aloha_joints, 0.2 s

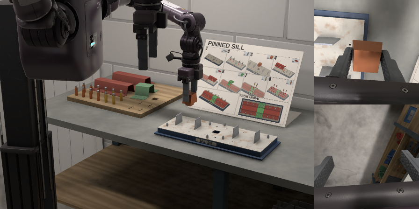R joints 1 137 28 126 -76 52 145, 350 -271 429, 0 0 -100, 0 100 0, 110. L joints 87 82 -105 110 -73 -7 94, 375 399 109, -1 0 -100, 40 92 0, 46. Torso joints 837. Base. Camera 593 -1474 746, -17 93 -33, 98 18 -1
[1.521, 1.435, -1.838, 1.922, -1.279, -0.114, 1.632, 0.42, 0.024, 2.385, 0.481, 2.198, -1.320, 0.907, 2.522, 1.00, 0.837, 0.000, 0.000, 0.000]

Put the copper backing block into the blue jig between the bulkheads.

[1.582, 1.284, -1.883, 1.898, -1.277, -0.095, 1.769, 0.33, 0.027, 2.383, 0.480, 2.200, -1.321, 0.907, 2.522, 1.00, 0.837, 0.000, 0.000, 0.000]
